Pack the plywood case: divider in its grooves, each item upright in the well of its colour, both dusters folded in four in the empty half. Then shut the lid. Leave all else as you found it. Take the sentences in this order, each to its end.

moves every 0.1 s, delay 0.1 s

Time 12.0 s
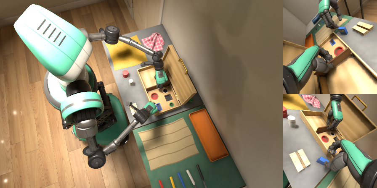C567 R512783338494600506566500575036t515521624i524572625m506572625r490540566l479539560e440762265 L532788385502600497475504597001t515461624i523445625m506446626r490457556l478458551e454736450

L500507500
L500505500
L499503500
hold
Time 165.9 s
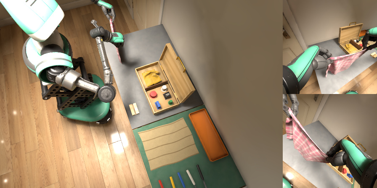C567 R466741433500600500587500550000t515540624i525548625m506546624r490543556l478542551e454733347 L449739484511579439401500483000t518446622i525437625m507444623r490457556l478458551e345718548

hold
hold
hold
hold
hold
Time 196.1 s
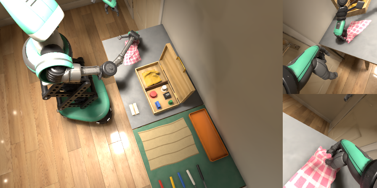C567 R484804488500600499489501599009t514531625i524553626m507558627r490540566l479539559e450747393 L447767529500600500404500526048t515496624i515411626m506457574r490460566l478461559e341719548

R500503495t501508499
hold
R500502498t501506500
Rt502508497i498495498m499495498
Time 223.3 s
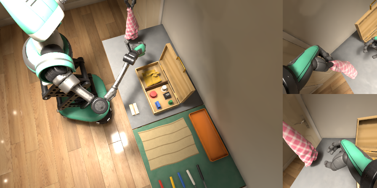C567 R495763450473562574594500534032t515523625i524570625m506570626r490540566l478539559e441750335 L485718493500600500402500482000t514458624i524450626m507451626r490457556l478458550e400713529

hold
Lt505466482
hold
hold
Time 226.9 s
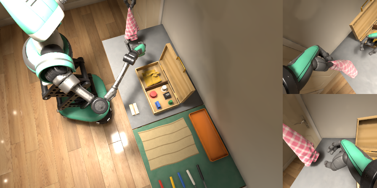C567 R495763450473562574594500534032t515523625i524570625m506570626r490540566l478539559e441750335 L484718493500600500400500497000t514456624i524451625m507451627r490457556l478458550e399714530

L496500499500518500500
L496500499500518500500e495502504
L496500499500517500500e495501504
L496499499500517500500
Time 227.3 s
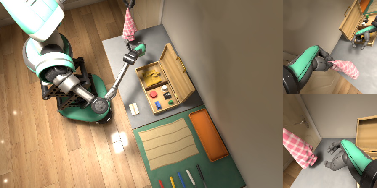C567 R495763450473562574594500534032t515523625i524570625m506570626r490540566l478539559e441750335 L482718492500600501403500524000t514456624i524451625m507450627r490457556l478458550e397716532

L496500498500518500500
L496500498499518500500
L496500499499517500500
L496500499500517500500
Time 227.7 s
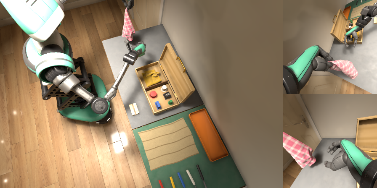C567 R495763450473562574594500534032t515523625i524570625m506570626r490540566l478539559e441750335 L480718491500600500413500549000t514456624i524451625m507450627r490457556l478458550e397717532

L496499498500518500500
L496500498500518500500
L496500498500518500500
L495500499500518500500
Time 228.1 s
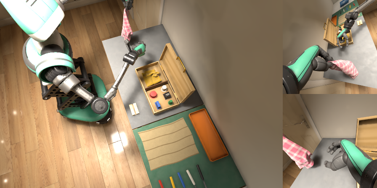C567 R495763450473562574594500534032t515523625i524570625m506570626r490540566l478539559e441750335 L479718491500600500429500570000t514456624i524451625m507450627r490457556l478458550e398718530

L496499499500518500500
L496500498500517500500
L496499498500517500500
L496499498500518501500
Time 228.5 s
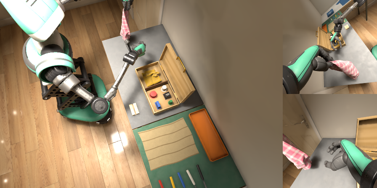C567 R495763450473562574594500534032t515523625i524570625m506570626r490540566l478539559e441750335 L477718490501600500450501587000t514456624i524451625m507450627r490457556l478458550e401718528

L496499499500518501500
L496500498500516500500
L497500499501510500500
hold
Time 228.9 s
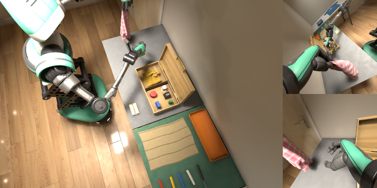C567 R495763450473562574594500534032t515523625i524570625m506570626r490540566l478539559e441750335 L475718489500600500473500596000t514456624i524451625m507450627r490457556l478458550e404716525

hold
hold
hold
hold
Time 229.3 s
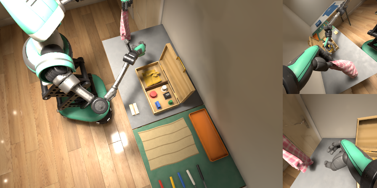C567 R495763450473562574594500534032t515523625i524570625m506570626r490540566l478539559e441750335 L475718489500600500474500597000t514456624i524451625m507450627r490457556l478458550e405716524

hold
hold
hold
hold
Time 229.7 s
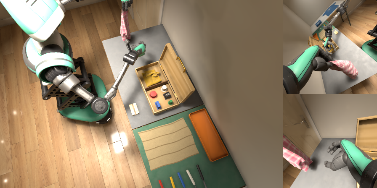C567 R495763450473562574594500534032t515523625i524570625m506570626r490540566l478539559e441750335 L475718489500600500474500597000t514456624i524451625m507450627r490457556l478458550e405716524

hold
hold
hold
hold
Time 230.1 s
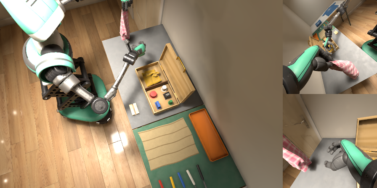C567 R495763450473562574594500534032t515523625i524570625m506570626r490540566l478539559e441750335 L475718489500600500474500597000t514456624i524451625m507450627r490457556l478458550e405716524

hold
hold
hold
hold
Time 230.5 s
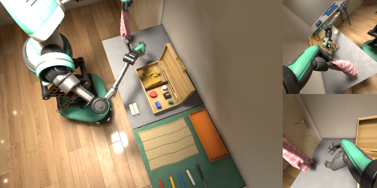C567 R495763450473562574594500534032t515523625i524570625m506570626r490540566l478539559e441750335 L475718489500600500474500597000t514456624i524451625m507450627r490457556l478458550e405716524

hold
hold
hold
hold
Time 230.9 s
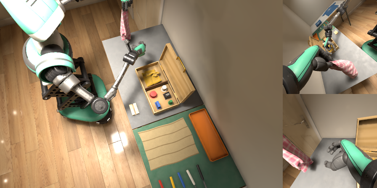C567 R495763450473562574594500534032t515523625i524570625m506570626r490540566l478539559e441750335 L475718489500600500474500597000t514456624i524451625m507450627r490457556l478458550e405716524

hold
hold
hold
hold
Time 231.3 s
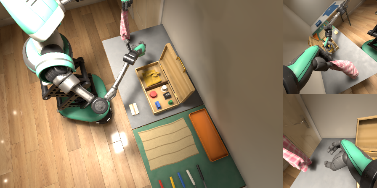C567 R495763450473562574594500534032t515523625i524570625m506570626r490540566l478539559e441750335 L475718489500600500474500597000t514456624i524451625m507450627r490457556l478458550e405716524

hold
hold
hold
hold
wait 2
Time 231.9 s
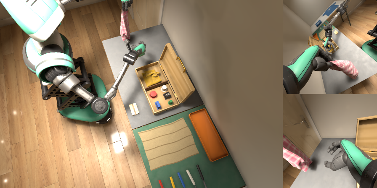C567 R495763450473562574594500534032t515523625i524570625m506570626r490540566l478539559e441750335 L475718489500600500474500597000t514456624i524451625m507450627r490457556l478458550e405716524

hold
hold
hold
hold
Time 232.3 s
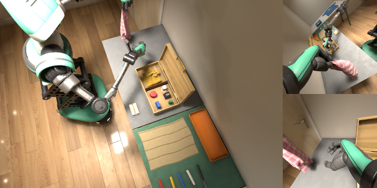C567 R495763450473562574594500534032t515523625i524570625m506570626r490540566l478539559e441750335 L475718489500600500474500597000t514456624i524451625m507450627r490457556l478458550e405716524

hold
hold
R496501508502494502500t500501500m500499500
R492502517505488503500i500499500
R490502520507486504500
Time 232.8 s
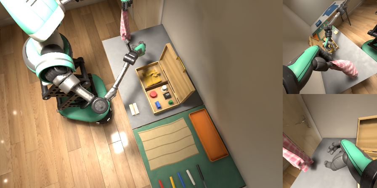C567 R494764451470560574593501538032t515524625i524570625m506570626r490540566l478539559e441750336 L475718489500600500474500597000t514456624i524451625m507450627r490457556l478458550e405716524

R490502520507486504500
R490502520507485504500
R490502520507485504500
R490502520506486504500
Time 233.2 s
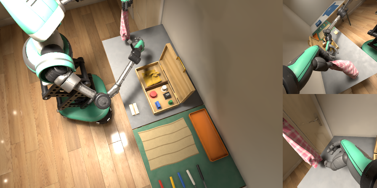C567 R489765460451550571582501557030t515524625i524570625m506570625r490540566l478539559e443755346 L475718489500600501474499597000t514456624i524451625m507450627r490457556l478458550e405716524

R490502520506486504500
R491502520506486504500
R492502518506487504500e505502529
R494501511504492502500
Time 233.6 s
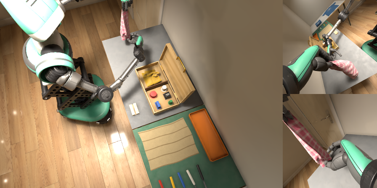C567 R485766468433540563568500573030t515524625i524570625m506570625r490540566l478539559e445759359 L475718489500600501474499597000t514456624i524451625m507450627r490457556l478458550e405716524

hold
hold
hold
R500500500
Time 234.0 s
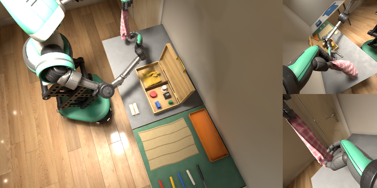C567 R483766471428537559563499578030t515524625i524570625m506570625r490540566l478539559e446759363 L475718489500600500474500597000t514456624i524451625m507450627r490457556l478458550e405716524

hold
hold
hold
hold
hold
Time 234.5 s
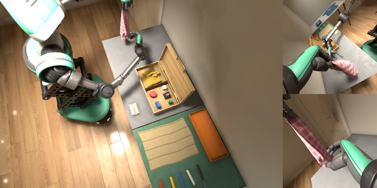C567 R483766471428537559563499577030t515524625i524570625m506570625r490540566l478539559e446759363 L475718489500600500474500597000t514456624i524451625m507450627r490457556l478458550e405716524

hold
hold
hold
hold
R495501505
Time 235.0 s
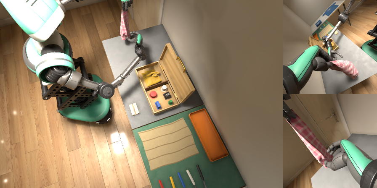C567 R483766471428537559563499577030t515524625i524570625m506570625r490540566l478539559e446759363 L475718489500600500474500597000t514456624i524451625m507450627r490457556l478458550e405716524

R489503510
R486504512
R486504512
R487504512
